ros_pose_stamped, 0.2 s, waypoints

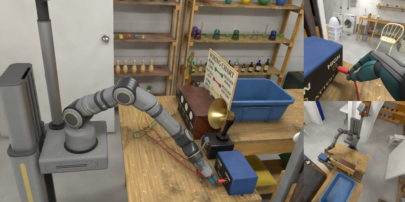R 608 -258 49, 60 -1 -80, -1 -100 1, 0, tips 12 31 106, 13 50 106, 6 37 62. Base. Camera 167 -993 847, 18 86 -48, 98 -17 6
pose: {position: {x: 0.6079, y: -0.2576, z: 0.0495}, orientation: {x: 0.949, y: -0.003, z: 0.315, w: 0.004}}
gripper: {position: 0.0000}
thumb: {thumb_x: 0.0119, thumb_y: 0.0314, thumb_z: 0.1061}
index: {index_x: 0.0131, index_y: 0.0502, index_z: 0.1055}
middle: {middle_x: 0.0056, middle_y: 0.0367, middle_z: 0.0623}
base: {forward: 0.0000, left: 0.0000, turn_left: 0.000}

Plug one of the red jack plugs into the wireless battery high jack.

pose: {position: {x: 0.6135, y: -0.2576, z: 0.0483}, orientation: {x: 0.949, y: -0.003, z: 0.315, w: 0.004}}
gripper: {position: 0.0001}
thumb: {thumb_x: 0.0149, thumb_y: 0.0554, thumb_z: 0.0951}
index: {index_x: 0.0171, index_y: 0.0261, index_z: 0.0955}
middle: {middle_x: 0.0056, middle_y: 0.0367, middle_z: 0.0593}
